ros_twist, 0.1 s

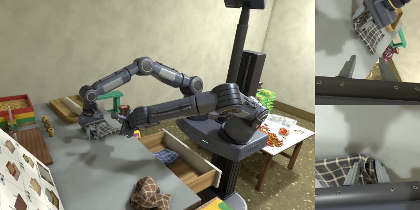R 651 -264 795, -6 0 -100, 100 1 -6, 34. L 566 -131 882, -1 -80 -60, -56 -49 67, 51. Base. Camera 997 675 1390, -57 -72 -39, -80 59 7

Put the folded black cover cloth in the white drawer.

right_twist: {linear: {x: 0.000, y: 0.000, z: 0.000}, angular: {x: 0.00, y: 0.00, z: 0.00}}
right_gripper: {position: 0.031}
left_twist: {linear: {x: 0.000, y: 0.000, z: 0.000}, angular: {x: 0.00, y: 0.00, z: 0.00}}
left_gripper: {position: 0.051}
cmd_vel: {linear: {x: 0.000, y: 0.000}, angular: {z: 0.00}}
